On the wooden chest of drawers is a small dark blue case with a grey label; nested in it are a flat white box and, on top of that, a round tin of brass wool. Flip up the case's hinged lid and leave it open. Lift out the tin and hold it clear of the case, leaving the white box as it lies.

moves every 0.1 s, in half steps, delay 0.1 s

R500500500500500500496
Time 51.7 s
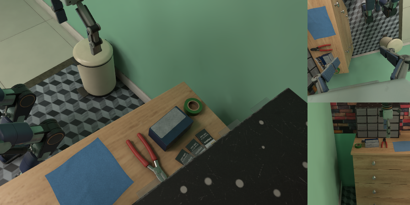C558 R456602362499600500431500572138e370519368

R514506494500508494500
R537514486500522486500
R548520480500530483500
R552524479499532482500
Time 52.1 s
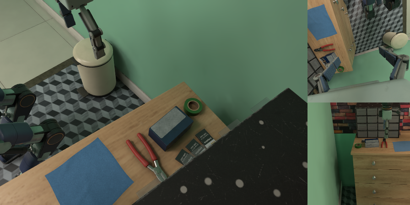C558 R463605359507600499442505581134e372520368

R551524478500532480500
R550522479500532480500
R550522479500532480500
R551526478499532479500
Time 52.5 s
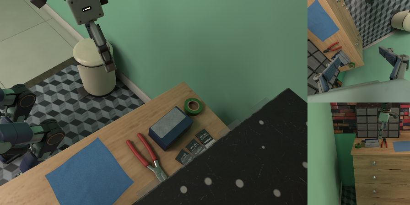C558 R473610355519598496462511592134e374521368

R548526478499532479500
R548526478500532480500
R548526478500530480500
R548526478499530479500
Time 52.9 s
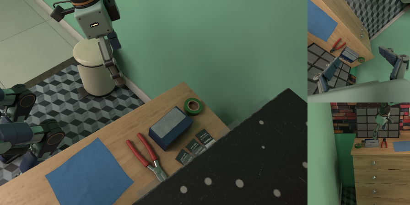C558 R484615350532594490487515598134e379522369

R545528478497532480500
R544530479499532482500
R545532478500532480500
R544532476500532480500
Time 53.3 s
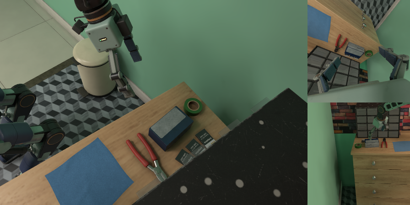C558 R495623344542588479517515597134e387526374

R541534476499530479500
R540536478499530479500
R537538478499532482500
R540538478499532482500
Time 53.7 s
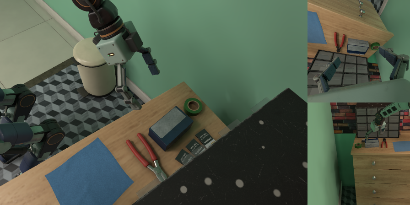C558 R504631339548582467542512590134e396533382

R537540478499532479500
R533542476499532479500
R527542479499528482500
R523536480499526484500
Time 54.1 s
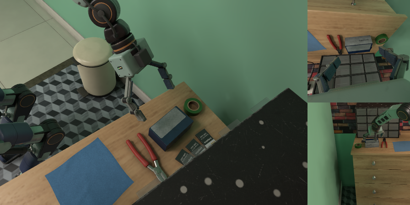C558 R511640334550574455563504578134e405545394

R516528485500520489500
R511520492500512492500
R504510493499506496500
R501506499499502499500
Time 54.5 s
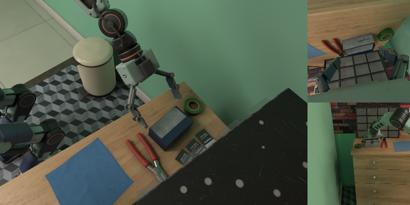C558 R514644331549571450571500570134e409552399

hold
hold
R501500499
R511508492500502500500
R521516487
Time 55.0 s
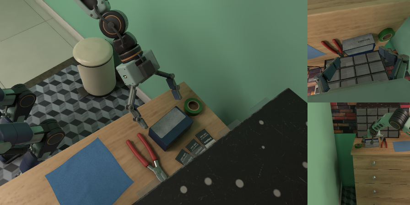C558 R514644331549571449572500570134e411554400

R521520487
R513516490
R506510497
R503506500
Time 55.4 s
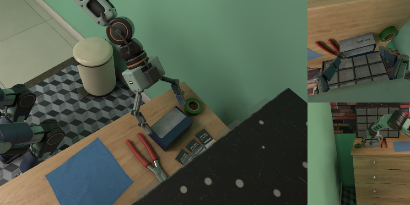C558 R518648328549571449572500569134e414557398

R501502499500502500500
hold
hold
R500500500500500500482
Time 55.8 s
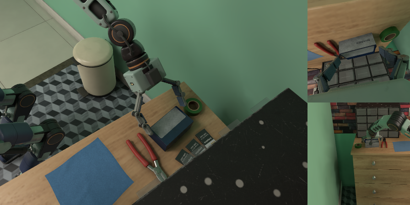C558 R518649328548571448573500569134e415558398

R500500500
hold
hold
hold
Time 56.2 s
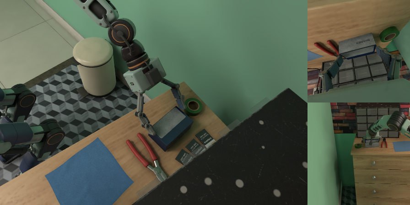C558 R518649328548571448573500569119e415558398

hold
R501494499510500507496
R501488496520500517500
R504482493525500523500
R506482494527498524500
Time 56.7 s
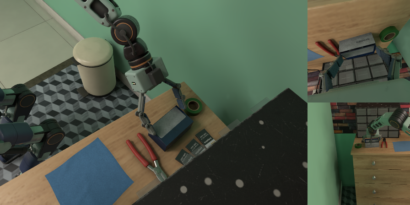C558 R519647328542579455573500568119e416554386

R507482493528498526500
R507482493528500526500
R506488494521500518500
R504494496513500510510
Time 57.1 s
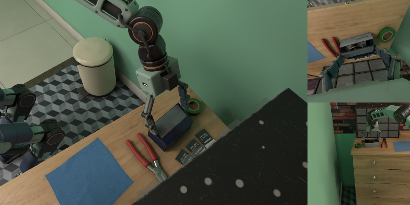C558 R520643327525593473573501568120e421558369

R501498499506500503507
hold
hold
R496502504
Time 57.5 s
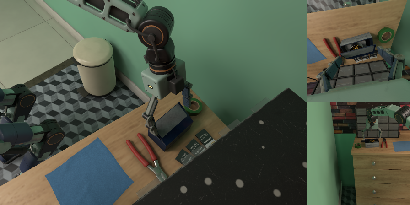C558 R520643326522595476573500568127e422559367

R477514523
R462524541
R467520535
R483510517
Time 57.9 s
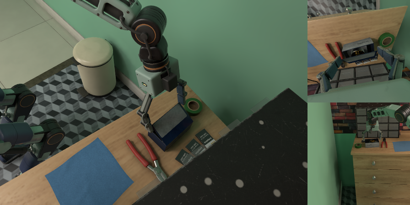C558 R515646332523594476573500569127e418554373

R494504506
hold
hold
R500500500501500501478
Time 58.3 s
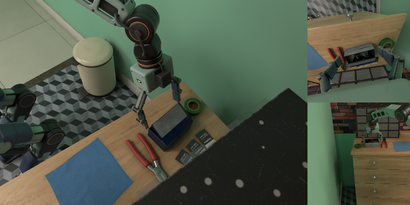C558 R514647333523594476573500569127e418553373

hold
hold
hold
hold
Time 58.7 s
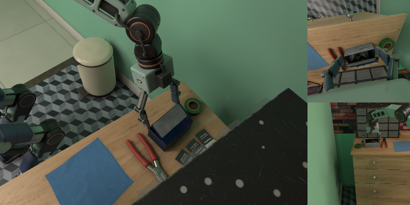C558 R514647333522595477573500569109e418553373

hold
R501496499
R509476489496500499500
R518456479
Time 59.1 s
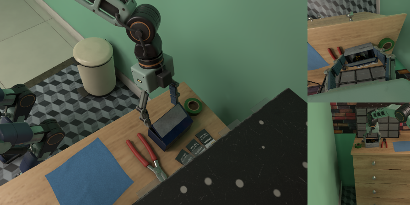C558 R514645332523594475573500569105e418553373

R528450472496500496500
R534456463494500494500
R538466459494500494500
R543478455496500496500
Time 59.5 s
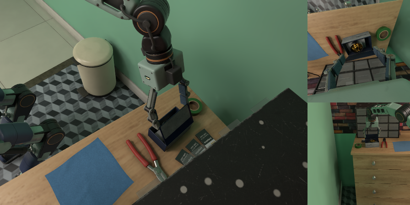C558 R521635325526593472573500569105e420557369

R543496452496500496500
R543508455494500494500
R538516462
R531520469497498494500
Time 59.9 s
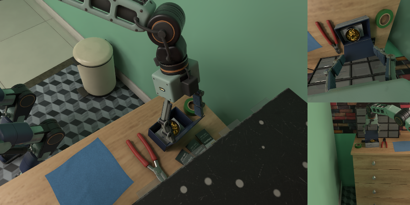C558 R530636316528591469573501568105e427568361

R517514480
hold
hold
hold
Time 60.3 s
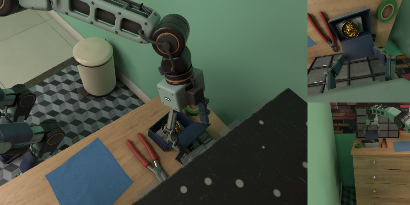C558 R533637313530590469572500569105e428571360

R480504517507502507461
R462508532515502516500
R455510539518500518500
R457514537518500518500
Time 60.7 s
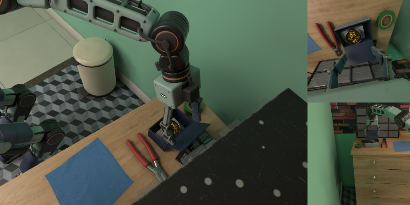C558 R527639318523594475573500568087e427570359

R466520528515500516500
R477524517513500513500
R489516508
hold
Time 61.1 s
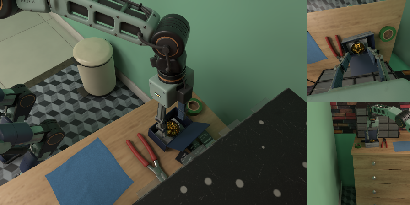C558 R521643323513598485573500568066e427571357

hold
hold
R501514499
R503526497
R501530499
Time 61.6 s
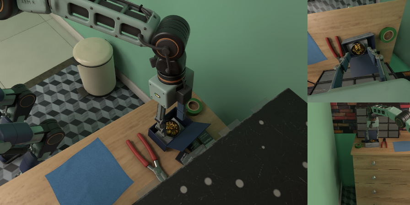C558 R521645323513598485573500568066e428572357

R500526500
R500518500
R501512499
hold
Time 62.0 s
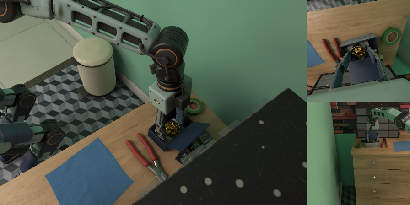C558 R521650323513598486573500568066e428573357

hold
R500500500500500500488
hold
R500500500
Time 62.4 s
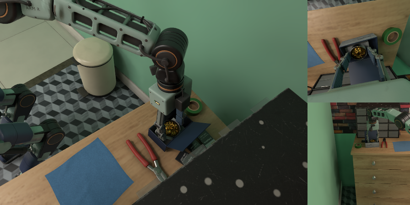C558 R521650323513598486573500568058e428573357

hold
hold
R500500500500500500494
hold
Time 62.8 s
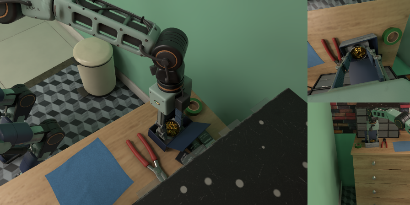C558 R521650323513598486573500568057e428573357

hold
R500482500
R500460500
R499430501
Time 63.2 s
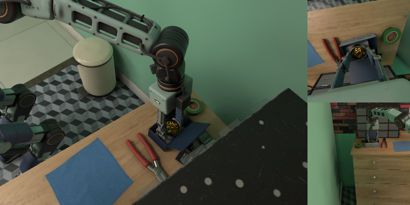C558 R521646323513598486573500568057e428572357

R496412504
R490404510
R484408515
R482428518
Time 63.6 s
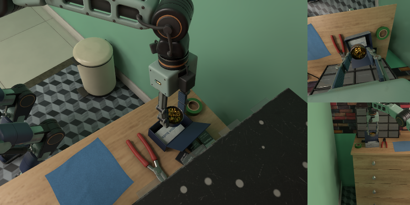C558 R520626325513598486573500568057e426567357

R482452518
R489478511
hold
hold
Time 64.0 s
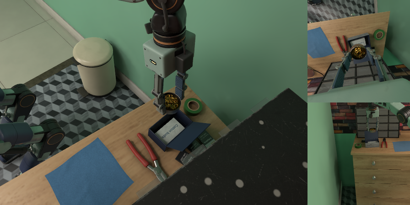C558 R517620327513598486573500568057e423562359

hold
hold
hold
hold
